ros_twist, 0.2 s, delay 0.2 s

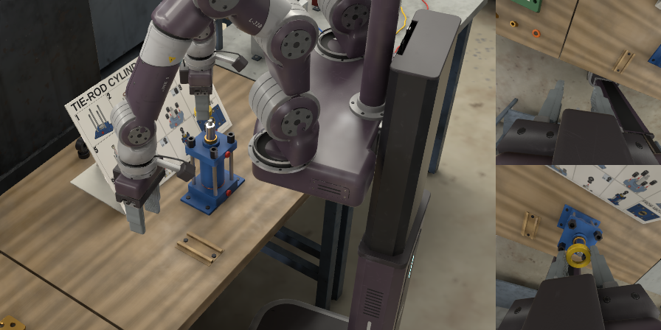R 318 1 261, -1 0 -100, 40 -92 0, 39. L 256 384 303, 0 0 -100, -1 -100 0, 46. Base. Camera -292 1209 1321, 28 -68 -67, -92 -38 0

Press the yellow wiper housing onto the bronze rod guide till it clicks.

right_twist: {linear: {x: 0.000, y: 0.000, z: 0.000}, angular: {x: 0.00, y: 0.00, z: 0.00}}
right_gripper: {position: 0.029}
left_twist: {linear: {x: 0.000, y: 0.000, z: 0.000}, angular: {x: 0.00, y: 0.00, z: 0.00}}
left_gripper: {position: 0.046}
cmd_vel: {linear: {x: -0.025, y: 0.103}, angular: {z: -0.53}}
